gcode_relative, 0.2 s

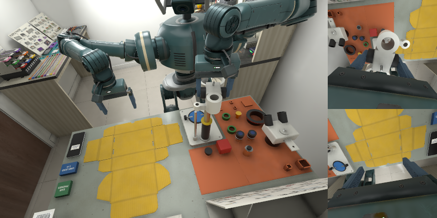R 320 -358 246, 0 0 -100, 0 -100 0, 110. L 424 -21 327, 1 0 -100, -31 -95 0, 76. Base. Camera 775 -187 667, -69 0 -73, 15 98 -14

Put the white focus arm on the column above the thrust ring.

T2 G91 G1 X-48.5 Y1.9 Z-4.1 A-0.3 B-0.1 C9.0 S65.8
